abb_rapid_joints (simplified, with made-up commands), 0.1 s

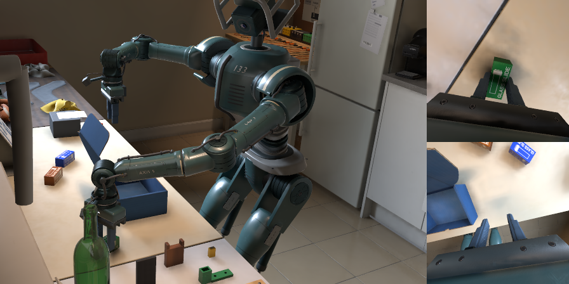R joints 89 59 -85 111 -88 94 -126, 424 -259 963, -1 0 -100, -3 -100 0, 40. L joints 70 20 -78 44 73 -80 49, 612 217 787, 1 0 -100, 44 -90 0, 33. Torso joints 374. Base. Camera 989 1399 1602, -47 -80 -38, -87 48 6
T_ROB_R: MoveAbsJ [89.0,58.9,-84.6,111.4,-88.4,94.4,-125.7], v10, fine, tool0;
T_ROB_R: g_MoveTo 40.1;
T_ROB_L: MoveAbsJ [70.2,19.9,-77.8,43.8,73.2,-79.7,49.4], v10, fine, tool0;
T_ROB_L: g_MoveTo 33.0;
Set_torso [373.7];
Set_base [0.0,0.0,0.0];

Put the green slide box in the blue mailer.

T_ROB_L: MoveAbsJ [71.2,20.9,-77.5,46.0,73.3,-81.4,50.3], v100, fine, tool0;
T_ROB_L: g_MoveTo 25.2;
Set_base [-0.1,-0.1,0.0];
